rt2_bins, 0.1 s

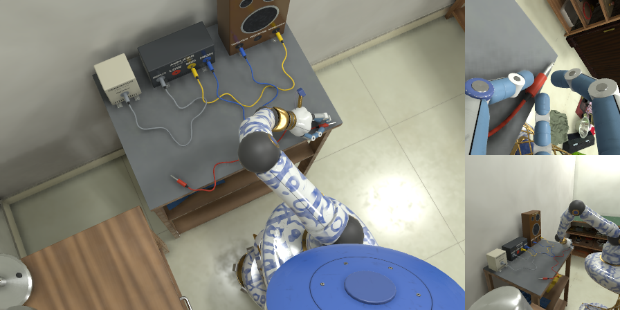R 422 -147 27, -12 -77 -62, -90 -18 39, 22, tips 0 -20 146, 17 9 146, -16 9 146. Base. Camera -1 332 1570, 27 -11 -96, -36 -93 0

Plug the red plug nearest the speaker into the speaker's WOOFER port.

0 128 128 127 128 128 128 213 128 128 128 128 128 128 128 128 128 128 128 128
